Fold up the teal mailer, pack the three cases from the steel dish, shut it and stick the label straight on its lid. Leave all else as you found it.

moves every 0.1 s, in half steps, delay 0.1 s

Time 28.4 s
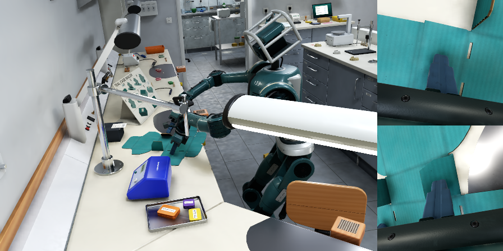C523 R454702711448583478521537590000e530647782 L461704660455589510522501597000e520642589

R499516494
R500504498
R502486509
R504470521
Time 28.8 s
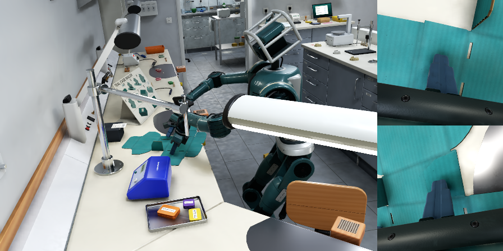C523 R454704709448583478521537590000e529647781 L461704660455589510522501597000e520642589

R506466538
R509476547
R510492549
R513504548502500498500
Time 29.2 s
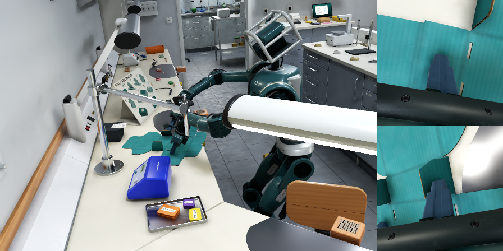C523 R456698717448583478521538590000e534645788 L461704660455589510522501597000e520642589

R527508545513500497500
R544504544526500493500e514480519
R557502540532500492500e509470514
R564504536532500492500
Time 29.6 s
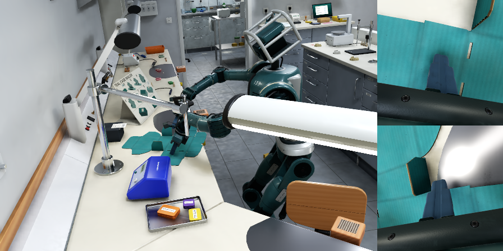C523 R462699726450585486522528593000e537643792 L461704660455589510522501597000e520642589

R577506522526500493500
R588508508520502494500
R591510494513502495500
R593512487511500496500e504500503
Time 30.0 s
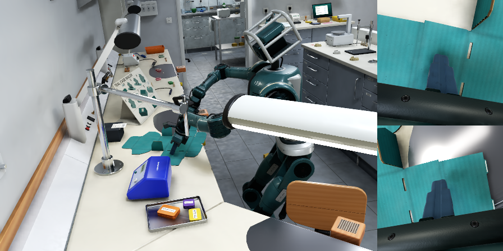C523 R481700731454589504523507597000e540640796 L461704660455589510522501597000e520642589

R591514486509500496500
R582518487509500498500
R553532493
R519540496
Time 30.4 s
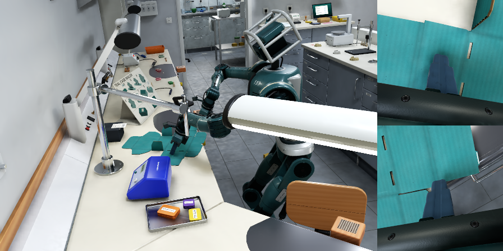C523 R498702729455589509523501597000e540641796 L461704660455589510522501597000e520642589

R502530498e495510493
R498512500500500498500
hold
hold
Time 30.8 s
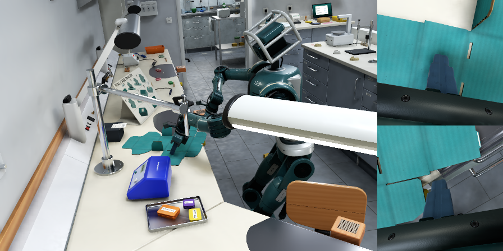C523 R501708728456589510523500597000e540643795 L461704660455589510522501597000e520642589

hold
hold
hold
R498502502
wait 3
R493502484500498500500
R490500471500496500500
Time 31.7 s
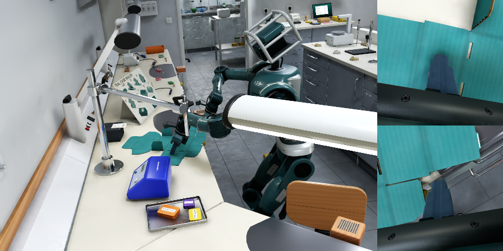C523 R501708728456589510523500597000e540643795 L461704660455589510522501597000e520642589

R490500469
R492498478
R495490485493498503500
R493482486485498505500
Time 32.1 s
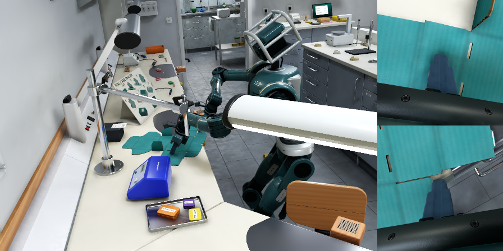C523 R500708724456589511522499598000e536644791 L461704660455589509522501597000e520642589

R493480486474498507500
R493482486466498507500
R493484486461498508500e548500545
R493486486461498510500
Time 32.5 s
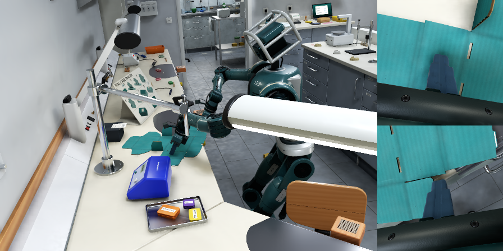C523 R499704722453588494521518596000e544644799 L460704660454589509522501598000e520642589

R495490487461498510500
R493496484463498511500
R494500480470498508500
R495504476481498504500
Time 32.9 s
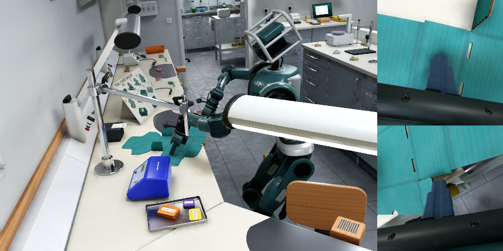C523 R499702720447580471519544588000e554647806 L460704660454589509522501598000e520642589

R493500474498500500500
R492492468511500496500
R490482461517500495500
R490478459517500497500
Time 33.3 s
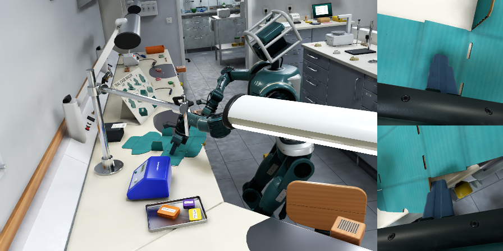C523 R497701714448580471519544588000e546647800 L460704660455589509522501597000e520642589

R489488455511500498500e443486449
R487502452e454496454
R489520457e466514458
R491530463
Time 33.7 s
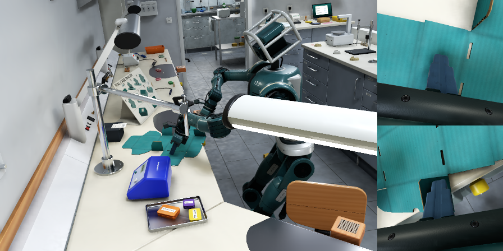C523 R495699704449583477520537591000e535646790 L460704660455589510522501597000e520642589

R493530474
R495524485
R493514494
R489504502
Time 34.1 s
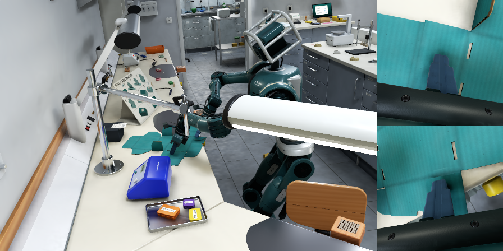C523 R494705700448583477520537591000e533650786 L461704660455589509522501597000e520642589

R489486512
R495472523 L505510503
R504468538 L517488495
R511474547 L532466482
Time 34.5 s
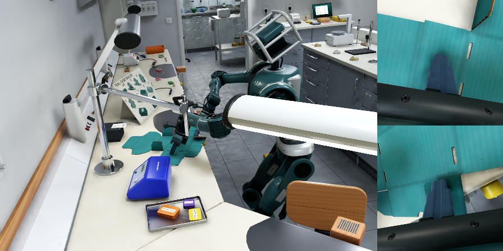C523 R493701703449583477520538590000e536647791 L461704660455589510523501597000e520642588

R511488547 L549466463502498500500
R507504544504500499500e530488533 L564488450
R493510535515500497500e505484507 L571506443500498498500
R478508526527500496500e476480479 L566514450500498498500
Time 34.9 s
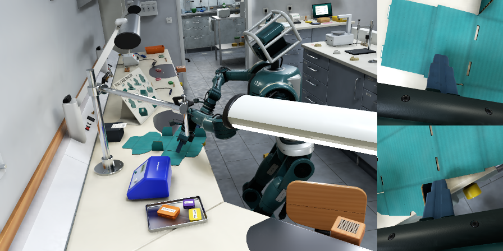C523 R495699713449583479520535591000e542644797 L473699651455589510522500598000e529640576

R471508521534500493500 L541528470
R471508521535500491500 L515538489
R471514521532500492500 L502528498
R474522519530500494500 Le498496502
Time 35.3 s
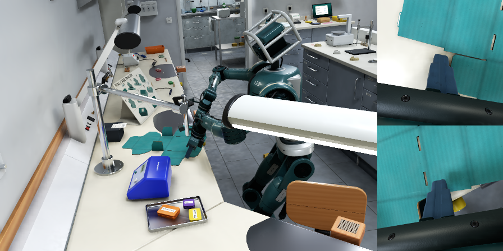C523 R489701718454589500520511597000e534640789 L480705646455589510521500598000e533642572

R485532511519500496500
R495538503
R500526500
hold
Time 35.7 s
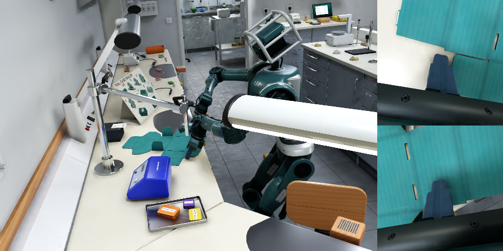C523 R486706720455589510521500598000e531642785 L480705646455589510521500598000e532641572

hold
L502506509
L502508519
R500516500 L504506527
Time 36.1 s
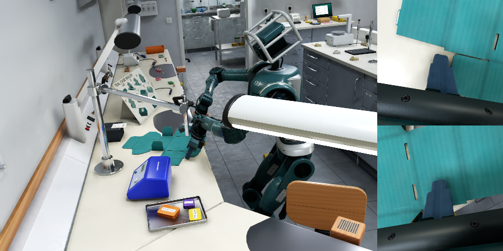C523 R486706720455589510521499598000e531642785 L480705646455589509520500598000e532641573

L506504530
L504498521507502497500
L502490519515502497500
L500484518526502495500
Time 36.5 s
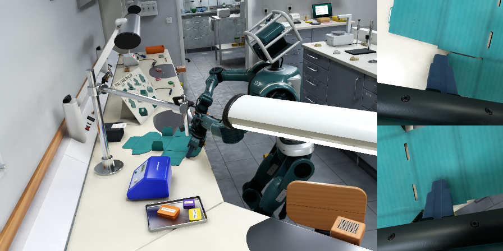C523 R486706720455589511521499598000e531642785 L481704649456589512520497598000e531642573

L502484521534502493500
L502484519539502492500
L502486521541502490500
L501492523541502490500
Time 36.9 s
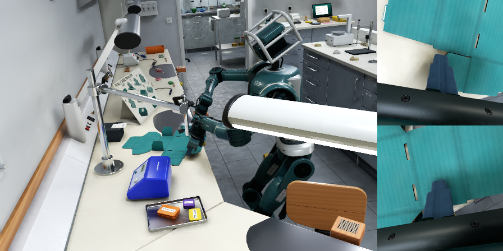C523 R486706720455589511521499598000e531642785 L482701650461586534520472594000e539643567

L503498525539502492500
R501516496496500497500 L504502529532500494500
L505504536521500496500
L503502533502502500500e483496511
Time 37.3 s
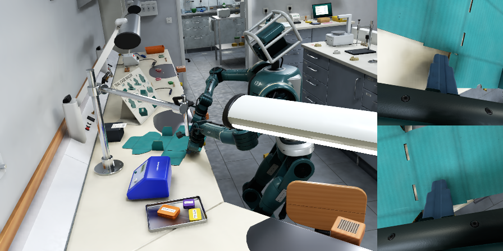C523 R486706720455589511521499598000e531642786 L482700653464579551518453586000e543645564

L504492531489502504500
L504480538483500505500
L508478542483500503500
L507488546
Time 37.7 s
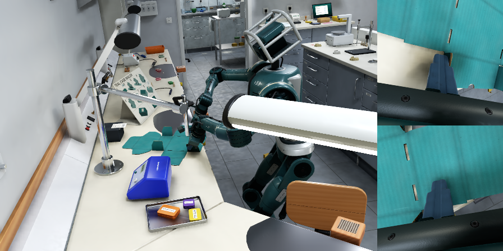C523 R486706720455589511521499598000e531642785 L484697662463582543520461590000e535643570

L508500549498500502500
L507518544
L506530538500500500500
L505532526
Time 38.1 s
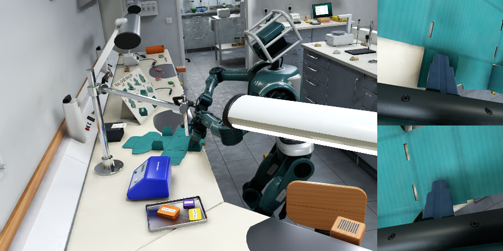C523 R486706720455589511521499598000e531642785 L486700671462582542520463591000e529646577

L503526515
L501514506
L498504502
L496486491
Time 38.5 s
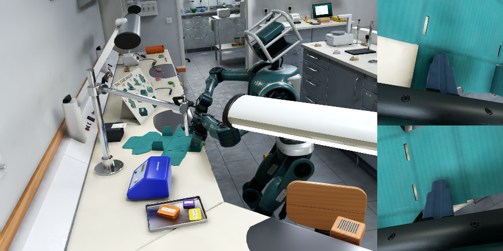C523 R486706720455589511521499598000e531642785 L486703673462582542520463591000e528647578

R503510496 L494470478
R505474495497500495500 L489468463
R506432491496500491500e500460502 L487474454e525476470
R492408480496500489500 L490490451e529484467
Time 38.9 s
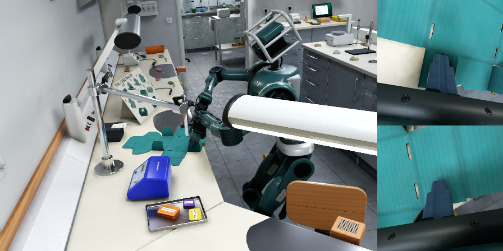C523 R486699719458590509521500598000e531638786 L484697666463582542520462591000e532643573

R482416468497500487500 L496502452498500500500e528492471
R485452474498500491500 L517500459485500503500e518488481
R494484491 L543488468472500506500
L558484475466500507500
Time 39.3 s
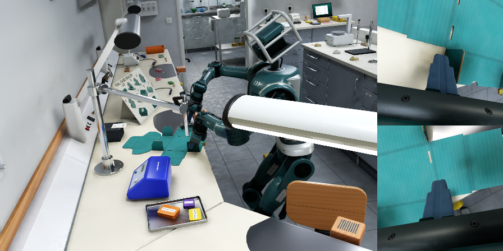C523 R484688715464593508521500598000e529632782 L488695657461586534521473594000e536640569

L559488484466500507500
L560498506468500508500
L559506529470500506500
L539506527481500504500
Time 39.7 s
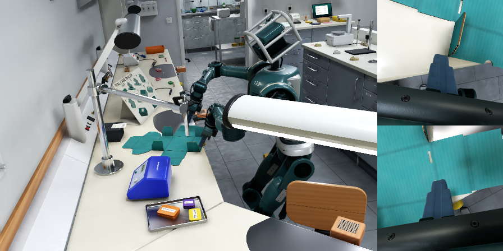C523 R484688715463593508521500598000e529632782 L502695658456589513522497598000e528638576

hold
hold
hold
hold
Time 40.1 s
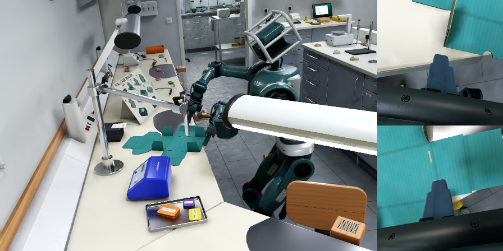C523 R484688715463593508521500598000e529632782 L503695659455589510521500598000e526639579

hold
L500502500
L500502502
hold
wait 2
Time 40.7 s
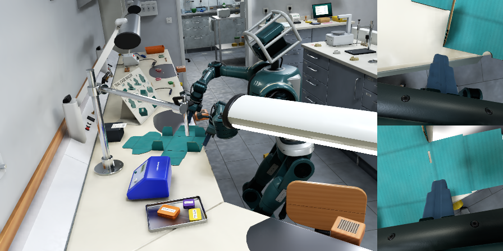C523 R484688715463593508521500598000e529632782 L503695660456589510521500598000e526639579

R493508494500500500540 L500504500
R486516491500500498540 L500508502
R484520490500500498540 L500510502
R484518490500500500540 L500510502
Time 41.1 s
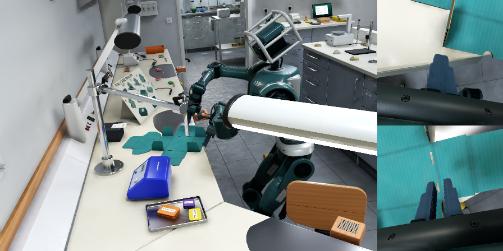C523 R482691713464593508521500598022e527634780 L503697660456589510521500598000e526640580

R484518488498500500540 L500510502
R484518488498500498540 L500510502e497496505
R484518490500498498540 L500510502500498500500e496500507
R484518490500498500540 L498508502e497500505
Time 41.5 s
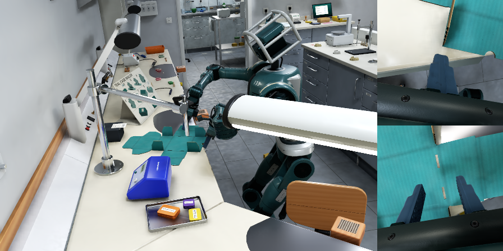C523 R478694711465593507521500598058e526635776 L503699660455589510521500598000e525640581

R484518488500500500540 L498510502e498502502
R484518488500500498540 L500508502e499508504
R484518488500500498534 L500508502e499510504
R484518490 L500510500e500504502
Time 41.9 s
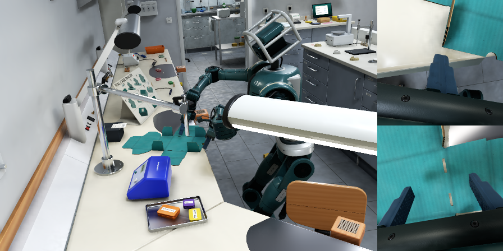C523 R475698709466594508521499598094e524637773 L503701661455589510521500598000e525641581

R484520490498500500500 L500510500e499504504
R484518490 L498506502
R491526492 L500510502
R496530497 L498510502
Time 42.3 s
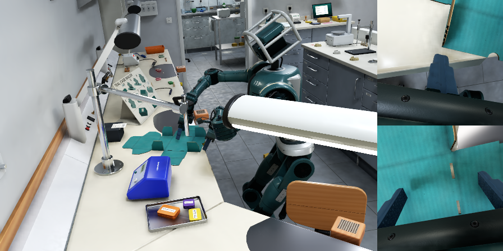C523 R472703706466594507521500598110e523641770 L503703661455589510521500598000e525642582

R500534502 L491506502
R500534500 L483500505
R500528500 L478496506498500498500
L476494505499500494500
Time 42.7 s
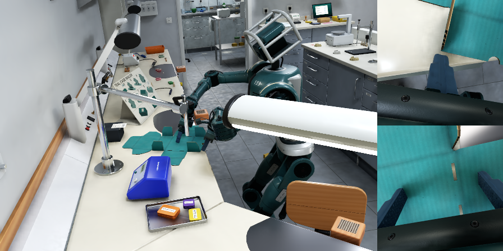C523 R471706707465593508521499598110e523642769 L500703662456589509521500598000e524642583

L479486504498500489500
L483476503495500483500
L479470504496500481500
L474470505496500481500
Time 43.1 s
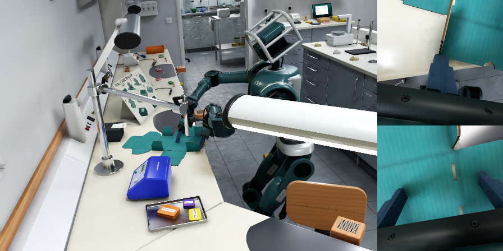C523 R471706707465593508522499598110e523643769 L497698662467594507521500598000e523638584

L471474504496500481500
L470478506496500481500
L466480507495498483500
L463482509495500483500
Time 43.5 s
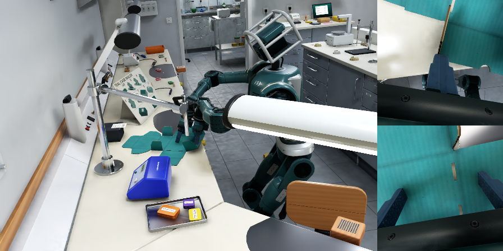C523 R471706707465593509523500597110e523643769 L493693663479598504520500598000e521636587

L461484510498500481500
L459492510498500481500
L459498512498500481500
L457504511496500481500
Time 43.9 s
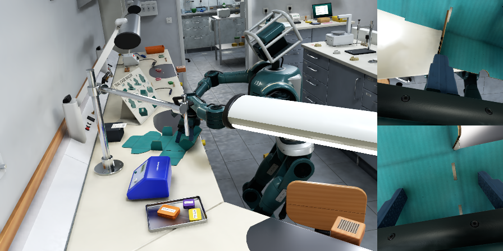C523 R471706707465593509522499597110e523643769 L485689665495600501520500598000e517634595

L459512510495500483500e483502543
L461518508497500483500e485500542
L470526506498500489500e490508531
L479528502
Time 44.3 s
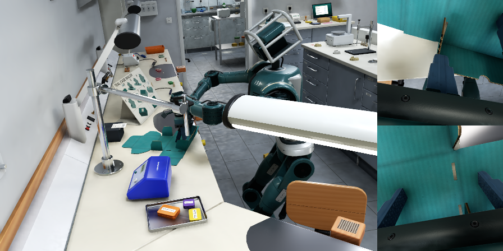C523 R471706707465593509522499597110e523643769 L478688667505600499520500598000e514633604

L484502501501500506500
L475474501503500515500
L447470507505500526500
L423484515506500530500
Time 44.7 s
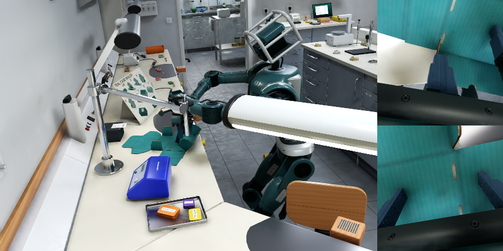C523 R471706707465593509522499597110e523643769 L471684668494600501520500598000e514631604

L408502518506500530500
L402508518506502530500e492502527
L402514518505502526500
L402516520504500521500
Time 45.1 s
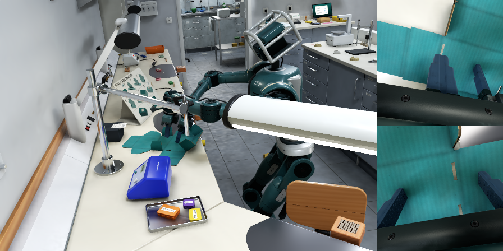C523 R471706707465593509522499597110e523643769 L451685671474596505521500598000e512632610

L404518521505500517500
L408518520505500515500
L443512511502500511500
L479506504
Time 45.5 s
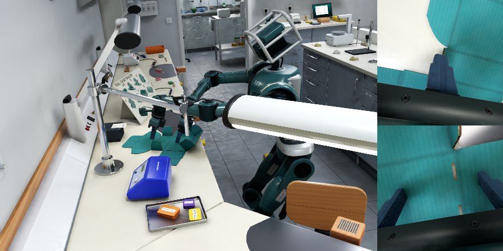C523 R471706707465593508522499597110e523643769 L434688675464593508520500598000e510636621

hold
hold
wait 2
L496504501
L494506501
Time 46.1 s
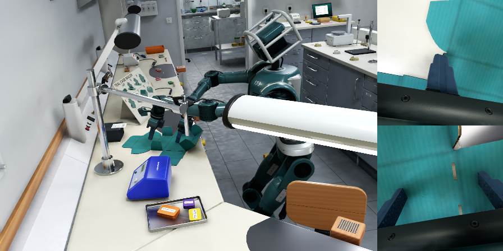C523 R471706707465593509522499597110e523643769 L434688675463593508520500598000e510636621

hold
hold
hold
L482518508499504496500
L468536518499506494500
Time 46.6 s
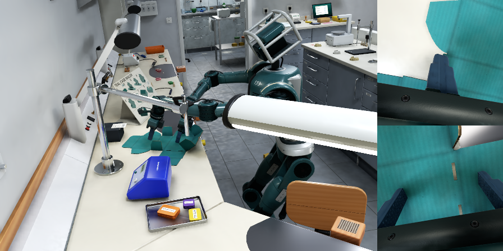C523 R471706707465593509522499597110e523643769 L433689675463593508521500598000e510637625

L472546519499506494500
L481546512498506498500
L493542505498504498500
L502538500499500494500
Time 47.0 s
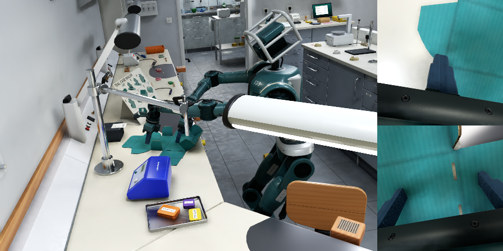C523 R471706707465593508522499597110e523643769 L428698678467594508525500597000e511643636

L511520496498500491500
L519502496498500491500
L520486494499500496500
L520480494502500502500e491480443
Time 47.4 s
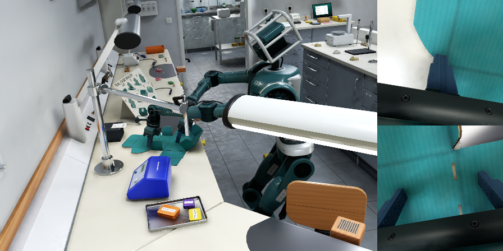C523 R471706706465593508521499598110e523642769 L431700677472596507525500597000e511643634

L522478494502500509500
L522476494502500511500
L524478495504500511500
L526480495504500511500
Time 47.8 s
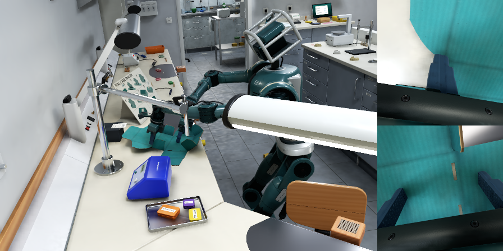C523 R471706706465594507519500598110e523642770 L435694676464593509525501597000e510639620

L530484494504500509500
R500526502498504498500 L534488493502500509500
L539494492502500509500
L541500490502500509500
